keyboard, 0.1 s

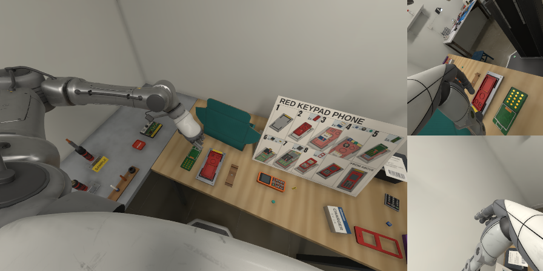R 578 124 192, 23 23 95, 97 3 -24, 104, tips 9 -10 133, 25 112 135, 7 113 135, -11 113 131. L -40 529 345, 15 98 15, -67 -1 74, 26, tips 15 -20 122, 17 -78 124, 7 -47 80, -11 -44 71. Base. Head 15 54. Camera 1450, 0 81 59, 100 0 0

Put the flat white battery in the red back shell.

L> a6 r4 w5 i1 e4 j1 x3 thumb 0 -1 0
